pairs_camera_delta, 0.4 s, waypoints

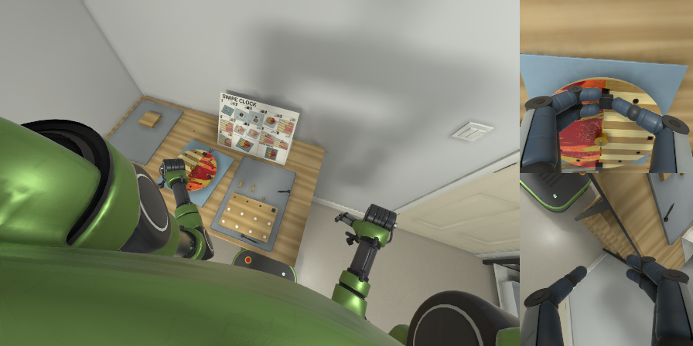R 358 227 839, -25 11 96, -52 -85 -4, 56, tips 0 -37 145, 12 36 147, -12 36 147. L -408 49 997, -2 45 89, -87 -44 20, 13, tips 0 15 129, 12 -15 130, -12 -15 130. Base. Camera 1828, 0 -46 -89

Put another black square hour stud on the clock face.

R: rotation rx=+0.0 ry=+0.0 rz=+0.0 grip=+1 thumb thumb_x=+0 thumb_y=+0 thumb_z=+0 index index_x=+0 index_y=+0 index_z=+0 | L: position x=+0 y=+7 z=+12 rotation rx=-0.7 ry=+1.3 rz=+0.2 grip=-13 thumb thumb_x=+0 thumb_y=-5 thumb_z=-2 index index_x=+0 index_y=+3 index_z=-1 middle middle_x=+0 middle_y=+4 middle_z=-2 | base forward=+0 left=+0 turn_left=+0.0
